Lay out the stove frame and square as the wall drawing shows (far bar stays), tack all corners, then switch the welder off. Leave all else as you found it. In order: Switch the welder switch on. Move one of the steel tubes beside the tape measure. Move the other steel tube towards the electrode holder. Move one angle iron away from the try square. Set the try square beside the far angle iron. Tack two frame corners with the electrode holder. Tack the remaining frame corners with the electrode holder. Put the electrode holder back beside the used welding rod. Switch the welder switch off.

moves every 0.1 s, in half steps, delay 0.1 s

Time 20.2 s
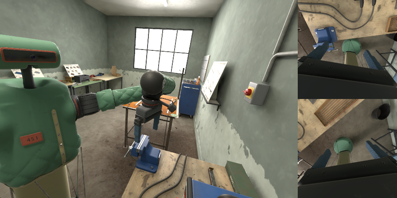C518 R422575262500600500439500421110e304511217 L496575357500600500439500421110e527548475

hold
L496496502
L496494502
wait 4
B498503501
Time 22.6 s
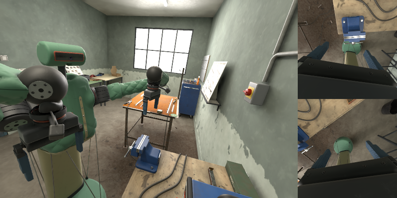C518 R434575320500600500445500417110e320511266 L501575419500600500444500417110e525548540

B464557513
B463558513
B462561513
B461562514
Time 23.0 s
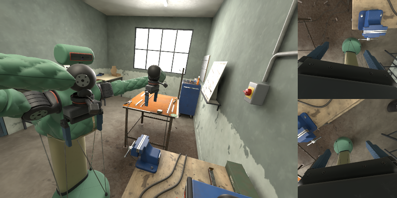C518 R439575350500600500448500415110e327511293 L503575453500600500447500415110e521548574

B460564515
R498496506 B460563514
B459566514
B458567515
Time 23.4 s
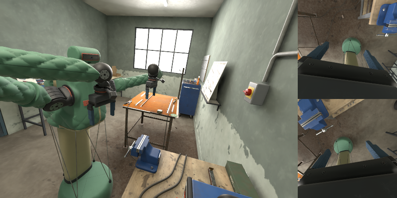C518 R444575385500600500451500413110e334511323 L503575490500600500451500413110e517548611

B457568516
B458566515
B457568515
B458567515
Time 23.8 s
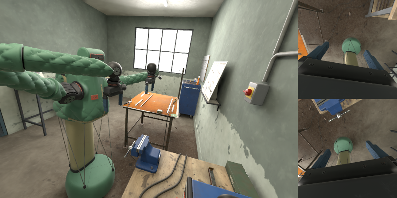C518 R447575422500600500455500411110e339511355 L501575529500600500455500411110e510548651

B458566515
B458566515
B459565514
B459566514
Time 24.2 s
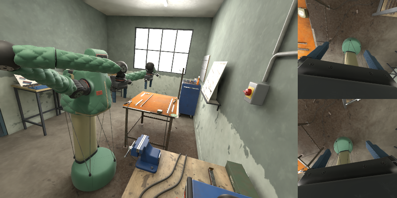C518 R448575459500600500459500409110e344511387 L498575568500600500459500409110e501548690

B461562514
B461562514
B462561513
B462560513
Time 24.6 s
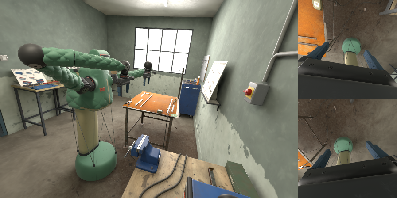C518 R448575494500600500463500407110e347511418 L493575605500600500462500407110e491548727

B465556513
B465555513
B467553512
B469549511
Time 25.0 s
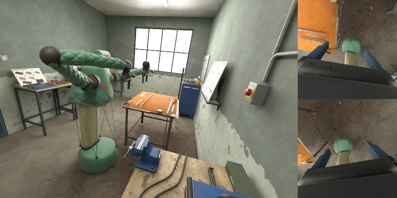C518 R447575525500600500466500406110e348511446 L488575638500600500466500406110e481548761

B471546510
B472544509
B475541509
B477538509
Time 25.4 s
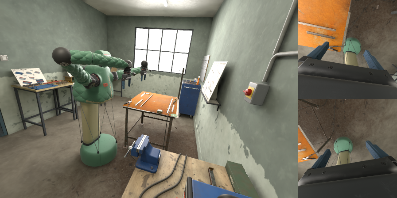C518 R445575552500600500469500405110e348511469 L482575666500600500469500405110e472548787

B478536508
B480532507
B482528506
B484526506
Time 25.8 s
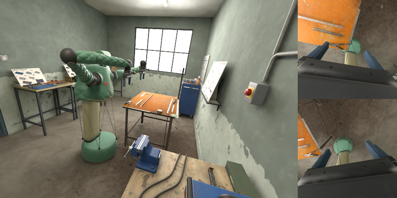C518 R443575571500600500471500404110e349511486 L478575686500600500471500404110e465548807

B487522505
B489518504
B491514503
B494510502
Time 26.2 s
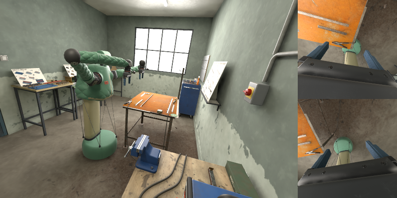C518 R441575584500600500473500404110e348511497 L474575699500600500472500404110e460548820

B496506501
hold
B499503500
B499508500
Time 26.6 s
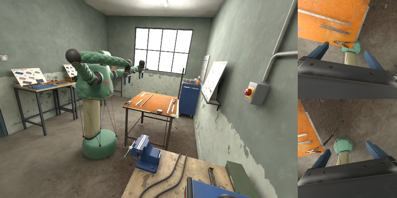C518 R440575587500600500473500404110e348511501 L473575703500600500473500404110e458548824

B498515500
B498521500
B497527500
B496533500
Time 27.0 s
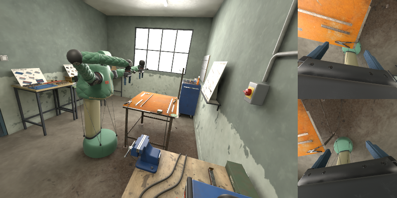C518 R441575592500600500473500404110e349511507 L474575707500600501473501404110e459548830

B495538499
B494544499
B493548500
B493552500
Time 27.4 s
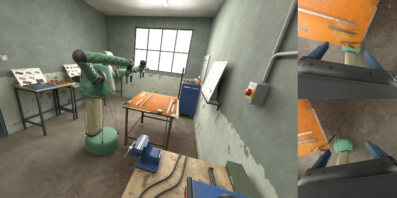C518 R443575608500600500473500404110e351511522 L476575723500600500473500404110e461548845

B493556500
B492559500
B491563500
B491565500
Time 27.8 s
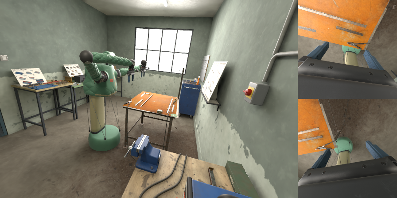C518 R447575631500600500473500404110e354511545 L479575746500600500473500404110e464548868

B492564500
B492566500
B491567500
B491565500
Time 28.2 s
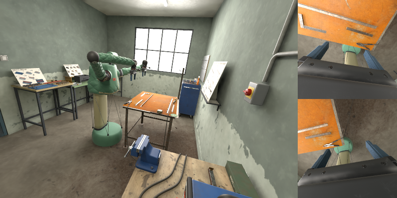C518 R450575658500600500473500404110e358511572 L483575773500600500473500404110e468548895

B491564500
B492561500
B492558500
B493555500
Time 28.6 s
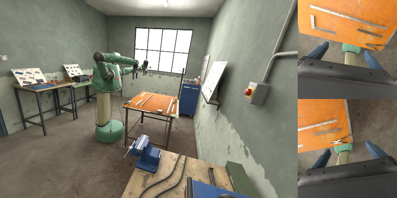C518 R454575685500600500473500404110e361511599 L487575801500600500472500404110e472548922

B493552500
B494549499
B494543500
B495538500
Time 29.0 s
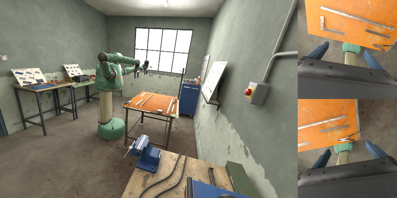C518 R457575707500600500473500404110e364511621 L490575822500600500472500404110e476548944

B496533500
B496527500
B497521500
B498514500
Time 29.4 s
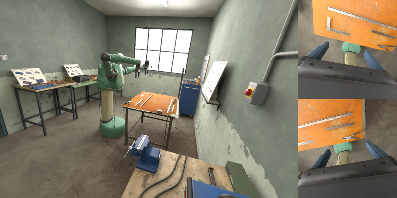C518 R459575721500600500473500404110e366511635 L492575837500600500472500404110e478548958

B499508500
hold
hold
hold
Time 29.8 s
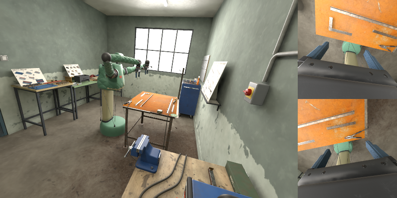C518 R460575725500600500473500404110e367511639 L493575841500600500472500404110e478548962

hold
hold
B501499500
B506496499
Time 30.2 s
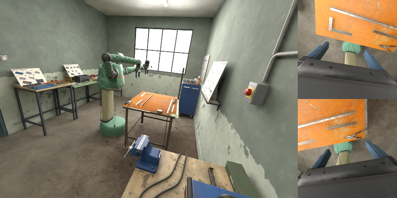C518 R460575725500600500473500404110e367511639 L493575840500600500472500404110e478548962

B513492499
B520487498
B526482497
B531479497
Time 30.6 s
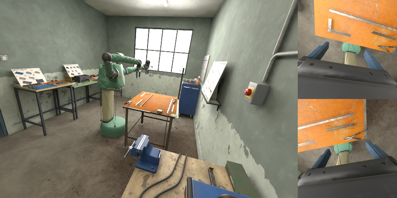C518 R463575721500600500473500404110e371511635 L496575836500600500472500404110e482548957

B534477497
B536475496
B537475496
B536476496
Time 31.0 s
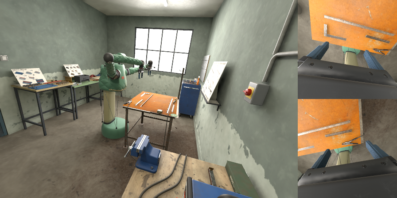C518 R473575706500600500472500404110e379511622 L508575821500600500471500404110e494548943

B532479497
B527481497
B522485498
B516490498
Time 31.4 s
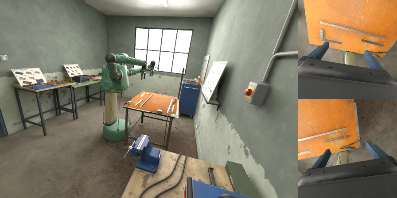C518 R483575692500600500471500404110e387511609 L518575807500600500470500405110e506548929

B508495499
hold
hold
hold
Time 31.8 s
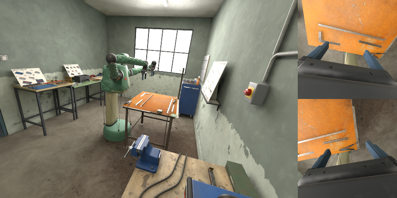C518 R485575688500600500470500404110e390511605 L521575803500600500470500405110e509548926

hold
hold
hold
hold
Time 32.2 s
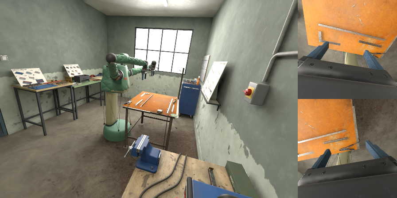C518 R485575689500600500470500404110e390511605 L521575803500600500470500405110e509548925

hold
hold
hold
R506516519506500499460 L513512482500508500460
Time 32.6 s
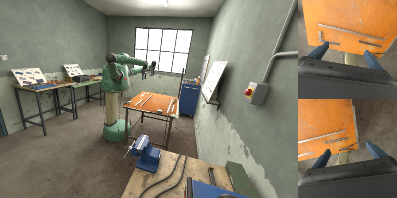C518 R485575689500600500470500404110e390511605 L521575803500600500470500405110e509548925

R517538540512500497460 L530530460500516500460
R526558559519500494460e555510506 L546546442500524500460
R530566570522500494468e562512506 L554552433500528500466
R532570578523500492500e570518507 L556556427500530500500
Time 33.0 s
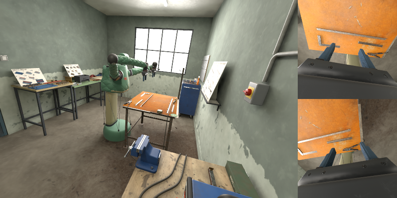C518 R488582696502600507471508405069e396512605 L527580796500600500461500408066e515550919

R530570580524500491500e573526509 L556556427498530499500
R529572581526500492500e576530509 L555556426498532499500
R529572581526500492500e580534510 L555556426500532497500
R532570578526500492500e580538512 L556556427500532497500
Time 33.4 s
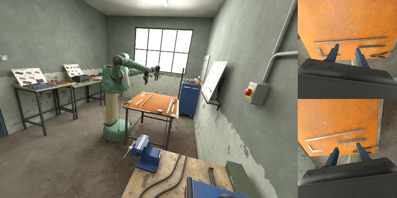C518 R496597712507597524472525407055e410516607 L539593781499600501441500419051e525554905

R532570578523500492500e582542514 L556556427498530499500
R532570581523500492500e585546516 L558558426498530499500
R532570581526500492500e586550519 L558556426498532499500
R532570578526500492500e585552520 L556556427498532499500
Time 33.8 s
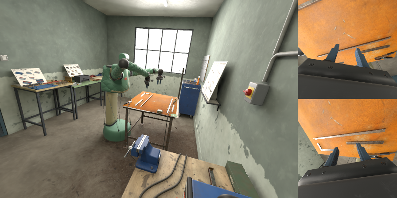C518 R503612728512591539473541413055e425522610 L551605765499600501425500434051e533560889

R532570578526500492500e585558523 L556554427498530499500
R532568578524500491500 L556554427500530497500
R530568580524502491500 L559556427500532497500
R530564574523502492500 L558556429498532499500e523530412
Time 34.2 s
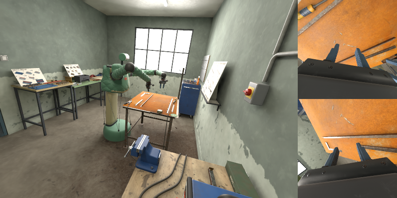C518 R511627744516582555476557421055e442532615 L563617749499600501412500453051e539565873

R526558569522500494500 L556556427498532499500
R521544553516500495500e555556523 L556554427498530499500
R513532537511500496500e542542521 L558556426498530499500
R506514519 L558554429500530497500
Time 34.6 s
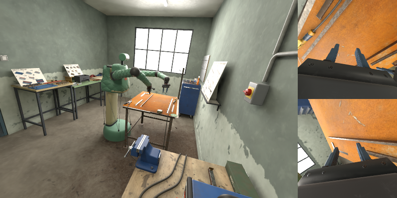C518 R517640758519573566479569431055e456542621 L576630733499600501403499474051e543571856

R498504509504502498500 L556556427500532497500
R498496503501502498500 L558554426498532499500
L558554429498530499500
R498498503 L561556428498532499500e491540384
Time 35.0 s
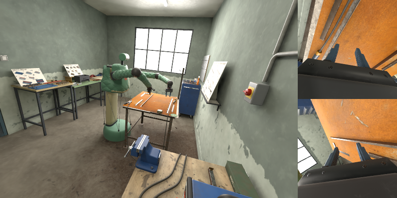C518 R518642760521570568479571433055e458543623 L588642718499600501400499496051e544578837

L561556428500532497500e486538375
L557552430498530496500e481538374
L549546437498526496500e477538376
L539536454498520499500
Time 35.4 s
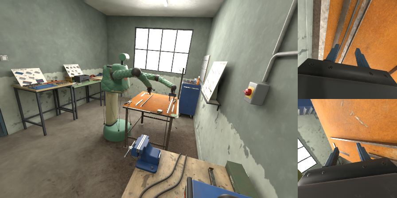C518 R518642760521571568479571433055e458543623 L600654702499600501402499518051e542584815

L527522470498516499500
L515508486
hold
hold
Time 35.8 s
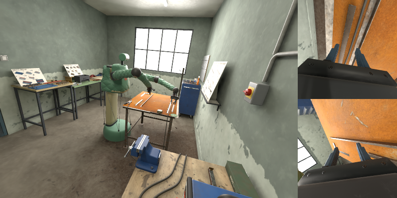C518 R518642760521571568479571433055e458542623 L606661695499600500404499529051e539588802

hold
hold
L502522501501500498486
L504548501
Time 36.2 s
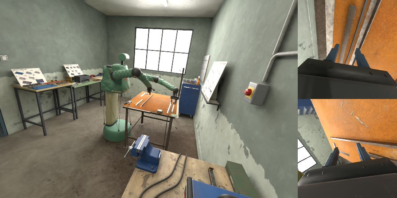C518 R518642760521571568479571433055e458543623 L606661695500600500404500529051e539588802

L506570499498500499500
L507568500
L503560502e480542450
L500546500
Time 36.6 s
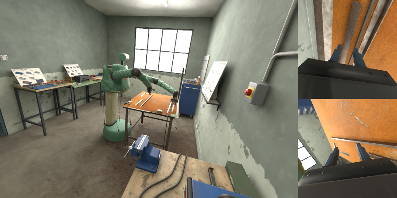C518 R518642759521571568479571433055e458543623 L608674694500600500404500529037e537596799

L499532502
L498528503
L499514504
L498504503500502500500
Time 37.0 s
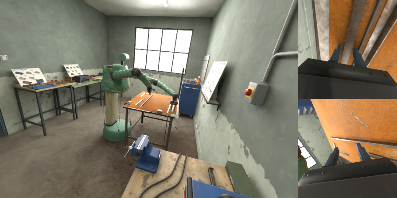C518 R518642760521571568479571433055e458542623 L608682694500600500404500529037e535600796

hold
L496496502500500500463
hold
hold
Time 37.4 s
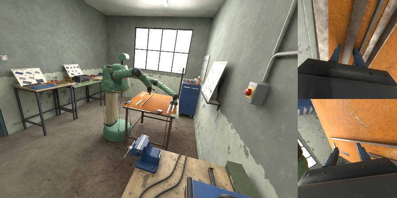C518 R518642760521571568479571433055e458542623 L608683694500600500405500530035e535601796

hold
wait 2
L498484503
L498460503
L494436508500498500500
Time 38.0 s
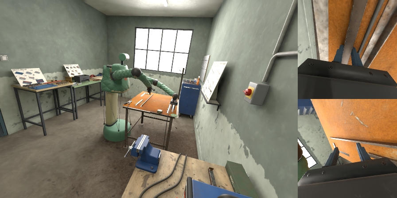C518 R518642760521571568479571433055e458542623 L608683694500600500405500530025e535600796

L485424514499494502500e507472508
L471436529495486506500e513482532
L453458543493476512500e514500558
L442478554491470516500e514514578
